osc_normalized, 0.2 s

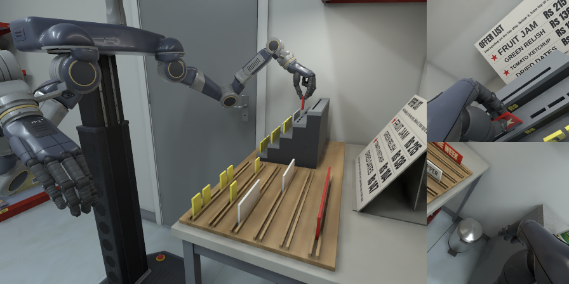R 320 -422 176, 0 0 -100, 100 0 0, 96, tips 15 -12 123, 21 106 124, 4 106 125, -13 107 122, -28 104 102. L 573 426 254, 8 0 -100, -100 0 -8, 1, tips 15 -37 125, 24 -54 126, 7 -54 126, -10 -43 56, -22 -42 51. Base. Camera 729 -638 378, -46 84 -29, 88 47 -3

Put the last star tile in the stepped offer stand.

[0.000, 0.002, 0.001, 0.000, 0.000, 0.000, -1.00, 0.000, 0.000, 0.000, 0.000, 0.000, 0.000, 0.000, 0.000, 0.000, 0.000, 0.000, 0.000, 0.000, 0.000, 0.000, 0.015, 0.313, 0.001, 0.000, 0.000, 0.000, 0.99, 0.000, 0.000, 0.000, 0.000, 0.000, 0.000, 0.000, 0.000, 0.000, 0.000, 0.000, 0.000, 0.000, 0.000, 0.000, 0.000, 0.000, 0.000]
